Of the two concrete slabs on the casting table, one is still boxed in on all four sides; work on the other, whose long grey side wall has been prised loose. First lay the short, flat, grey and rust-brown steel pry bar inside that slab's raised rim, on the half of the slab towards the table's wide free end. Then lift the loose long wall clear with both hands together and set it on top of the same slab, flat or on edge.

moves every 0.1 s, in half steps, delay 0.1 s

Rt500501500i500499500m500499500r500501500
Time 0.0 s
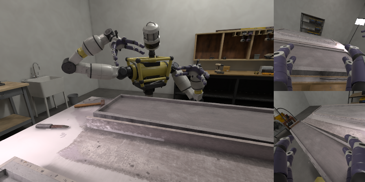C518 R486510512553550431415533458201t529383735i529616735m471616735r471384735e342532561 L612557522451507413414478547202t529617735i529383734m471383734r471617734e681659634

R495502498500502500500t500512500i500488500m500488500r500512500
R488506495501506502500
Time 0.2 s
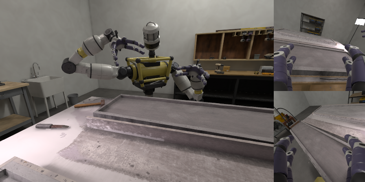C518 R486511511553550431415533459199t529387735i529612735m471612735r471388735e342532561 L612557522451507413414478547202t529617735i529383734m471383734r471617734e681659634

R476512488502512504500t500510499i500489499m500489499r500511499
R464518483503518505500t500506499i500490499m500490499r500510499
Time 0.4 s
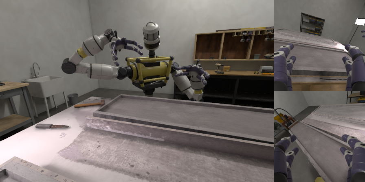C518 R483512510550551429413532462182t529396735i529603735m471603735r471396735e342532561 L612557522451507413414478547202t529617735i529383734m471383734r471617734e681659634

R451526476503524510500t500505500i500489500m500489500r500511500
R438532469504530512500t500506500i500488500m500488500r500512500
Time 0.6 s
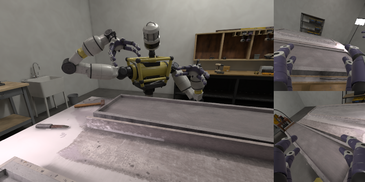C518 R478515507543553426410530470171t529400734i529596734m471596734r471404734e342533561 L612557522451507413414478547202t529617735i529383734m471383734r471617734e681659634

R432536466505534513500t500508500i500488500m500488500r500513500
R426540462505538513500t500508500i500488500m500488500r500512500
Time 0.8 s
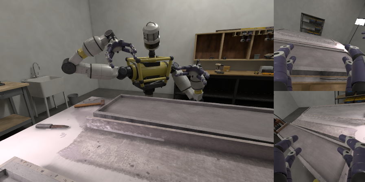C518 R470519503532555423406528481159t529404734i529589734m471589734r471411734e342533561 L612557523451507413414478547202t529617735i529383734m471383734r471617734e681659634

R424540463506540515500t500508500i500488500m500488500r500512500
R423540462506540515500t500509500i500488500m500488500r500512500
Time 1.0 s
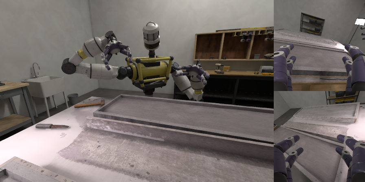C518 R461523499519558421403524494146t529410734i529581734m471581734r471419734e342532561 L612557522451507413414478547202t529617735i529383734m471383734r471617734e681659634

R426540462506540515500t500509500i500488500m500488500r500512500e508466502
R423542462506540515500t500510500i500488500m500488500r500512500
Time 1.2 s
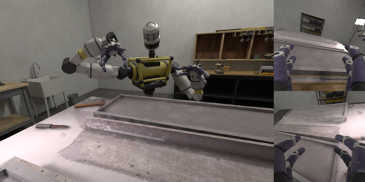C518 R452528495506560420402520508132t529416734i529574734m471574734r471426734e343532561 L612557523451507413414478547202t529617735i529383734m471383734r471617734e681659634

R425540461505540518500t500510500i500488500m500488500r500512500e507456512
R425540461505540518500t500510500i500488500m500488500r500512500e503438535
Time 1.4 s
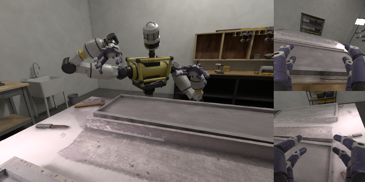C518 R443533490492562422403515521119t529422734i529567734m471567734r471434734e343530561 L612557522451507413414478547202t529617735i529383734m471383734r471617734e681659634

R426538462504538516500t500510500i500488500m500488500r500512500e503420557
R424538463503538514500t500511500i500488500m500488500r500512500e508406570
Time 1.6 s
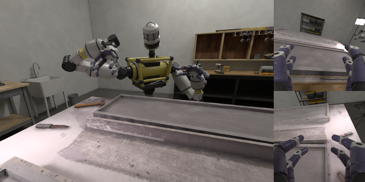C518 R435537486478563425407509535105t529429734i529559734m471559734r471441734e343523566 L612557522451507413414478547202t529617735i529383734m471383734r471617734e681659634

R422542464504538512500t500512500i500488500m500488500r500512500e518394577
R423546462503536510500t500512500i500488500m500488500r500512500e530386577
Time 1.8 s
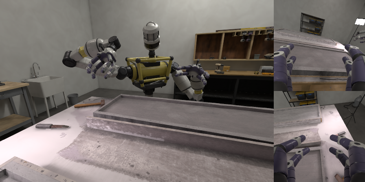C518 R426542481465563431413504549090t529436734i529552734m471552734r471448734e345511574 L612557522451507413414478547202t529617735i529383734m471383734r471617734e681659634

R426548462503534505500t500512500i500488500m500488500r500512500e540386567
R421554462502534504500t500512500i500488500m500488500r500512500e539414536
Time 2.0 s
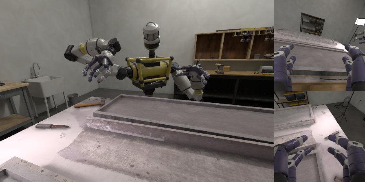C518 R417547477454563438420501560075t529444734i529545735m471545735r471456734e350498581 L612557523451507413414478547202t529617735i529383734m471383734r471617734e681659634

R423556462500532500500t500512500i500495500m500495500r500505500e522468495
R422562460500532496500t500512500i500495500m500495500r500505500e526472489
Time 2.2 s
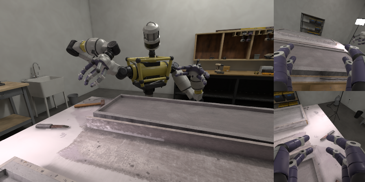C518 R408554473446563445429500570061t529452734i529539734m471539734r471462734e353493580 L612557523451507413414478547202t529617735i529383734m471383734r471617734e681659635

R421564458500534496500t500512500e532462483
R425558461501534497500t500502500i500493499m500493499r500507499e523482467
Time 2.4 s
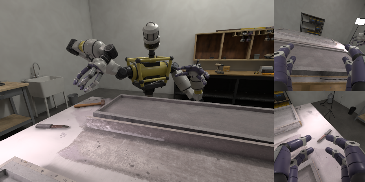C518 R399561469440565453439501580051t529460734i529537734m471537734r471463734e356489578 L612557522451507413414478547202t529617735i529383734m471383734r471617734e681659634

R424560459501534497500t500509497i500481495m500481495r500519495e511506453
R420568456501534497500t500504499i500495499m500495499r500505499
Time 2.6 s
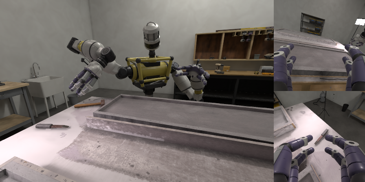C518 R391568464435566462451501587043t529462734i529530733m471530733r471470733e358489573 L612557523451507413414478547202t529617735i529383734m471383734r471617734e681659634

R421564458499532498500t500512498i500489497m500489497r500511497
R424560459499532498500t500498502i500511503m500511503r500489503
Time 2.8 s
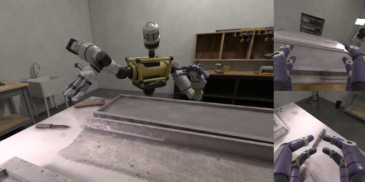C518 R382575460432567472463501593032t529468733i529526732m471526732r471474732e359492567 L612557522451507413414478547202t529617735i529383734m471383734r471617734e681659634

R421562458501534497500
R423566457501534497500
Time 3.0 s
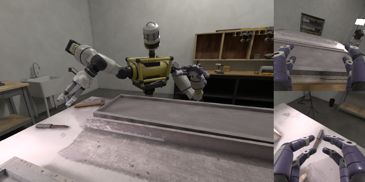C518 R373581456430569482475501597040t529466734i529532734m471532734r471469734e360495560 L612557523451507413414478547202t529617735i529383734m471383734r471617734e681659634

R423564457499534498500
R427558460497530499500
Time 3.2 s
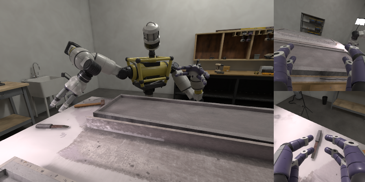C518 R365589452429570492489500599045t529464735i529535734m471535734r471465734e361499553 L612557522451507413414478546202t529617735i529383734m471383734r471617734e681659634

R438550467498524501500
R449540473498518501500
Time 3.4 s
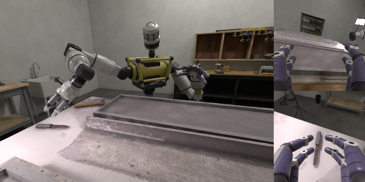C518 R358594449429571501500499600045t529464735i529535734m471535734r471465734e362503547 L612557522451507413414478546202t529617735i529383734m471383734r471617734e681659634

R465528480498512501500
R477516487498506501500
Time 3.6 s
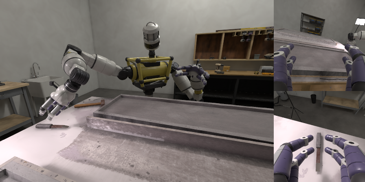C518 R353598447430571506506498600045t529464735i529535734m471535734r471465734e363505544 L612557522451507413414478547202t529617735i529383734m471383734r471617734e681659634

R490508494496502502500
R496502497
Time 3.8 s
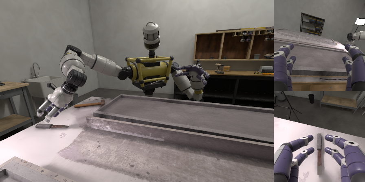C518 R352599446430571506508499600045t529464735i529535734m471535734r471465734e363506543 L612557522451507413414478547202t529617735i529383734m471383734r471617734e681659634

hold
hold
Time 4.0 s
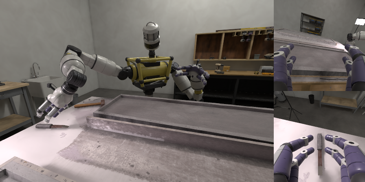C518 R352599446429571506508500600045t529464735i529535734m471535734r471465734e363506543 L612557522451507413414478547202t529617735i529383734m471383734r471617734e681659634

hold
R500500500499500498500
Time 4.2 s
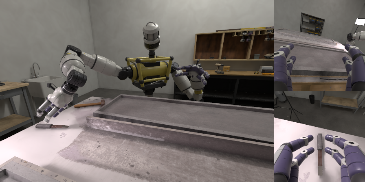C518 R352599446429571505507500600045t529464735i529535734m471535734r471465734e363506544 L612557522451507413414478547202t529617735i529383734m471383734r471617734e681659634

R498502501500500496500
R494504501500500491500
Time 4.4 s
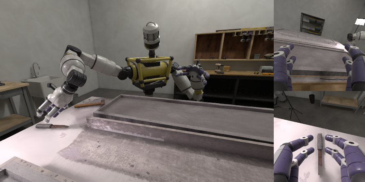C518 R352599446430572505507500600045t529464735i529535734m471535734r471465734e362506544 L612557523451507413414478547202t529617735i529383734m471383734r471617734e681659634

R488508499500500482500
R483512502498500474500
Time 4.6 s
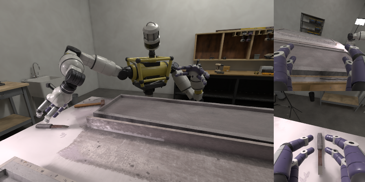C518 R351600446435576505507500600045t529464735i529535734m471535734r471465734e360508546 L612557522451507413414478547202t529617735i529383734m471383734r471617734e681659634

R479514502497500468500e465514546
R477516503496500463500e468510546
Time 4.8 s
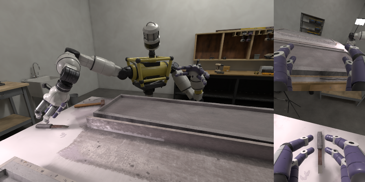C518 R349602446444583505507500600045t529464735i529535734m471535734r471465734e355511551 L612557523451507413414478547202t529617735i529383734m471383734r471617734e681659634

R476514501496500463500e463526545
R476518501496500462500
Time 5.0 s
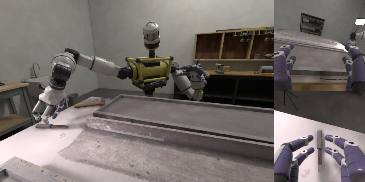C518 R347603446457590504507499600045t529464735i529535734m471535734r471465734e352513555 L612557523451507413414478547202t529617735i529383734m471383734r471617734e681659635

R474520502496500462500
R476518501495500464500
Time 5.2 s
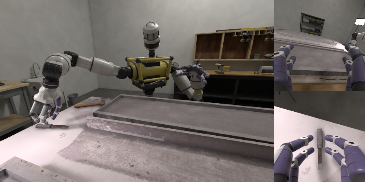C518 R345606446471596503507499600045t529464735i529535734m471535734r471465734e347519560 L612557523451507413414478547202t529617735i529383734m471383734r471617734e681659635

R476518501496500466500
R476522501497500468500
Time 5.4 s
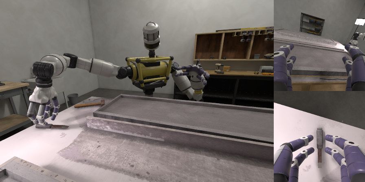C518 R343608446484599501507500600045t529464735i529535734m471535734r471465734e344523563 L612557523451507413414478547202t529617735i529383734m471383734r471617734e681659635

R480526501498500474500
R487528500498500483500
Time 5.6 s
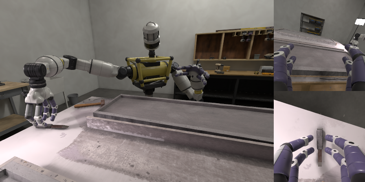C518 R342611446496600501507500600045t529464735i529535734m471535734r471465734e343526564 L612557522451507413414478547202t529617735i529383734m471383734r471617734e681659635

R494532501498500492500
R498534501499502498500
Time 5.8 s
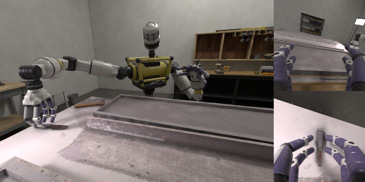C518 R341614446500600500506500600045t529464735i529535734m471535734r471465734e342528564 L612557523451507413414478547202t529617735i529383734m471383734r471617734e681659635

R498530501500502500500
R500520500
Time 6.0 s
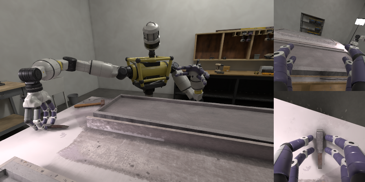C518 R341618446501600500507500600045t529464734i529535734m471535734r471465734e342529564 L612557522451507413414478547202t529617735i529383734m471383734r471617734e681659635

R500512500
R500514500
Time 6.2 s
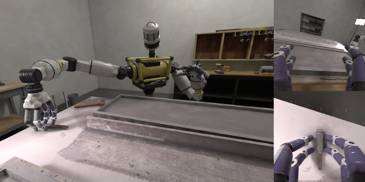C518 R341618446500600500507500600045t529464734i529535734m471535734r471465734e342528564 L612557523451507413414478547202t529617735i529383734m471383734r471617734e681659635

Rr500499500
hold
Ri500501501r500499501
Rm500501501
hold
R500508500i500502501
R500502500t500505500i500496500m500496500r500504500
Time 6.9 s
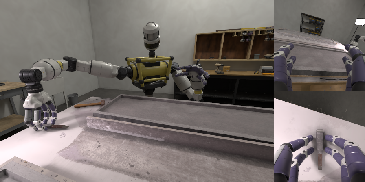C518 R341618446500600500507500600045t529464735i529535734m471535734r471465734e342528564 L612557523451507413414478547202t529617735i529383734m471383734r471617734e681659635

Rm500495500r500505500
Rt500505500i500495500m500495500r500505500
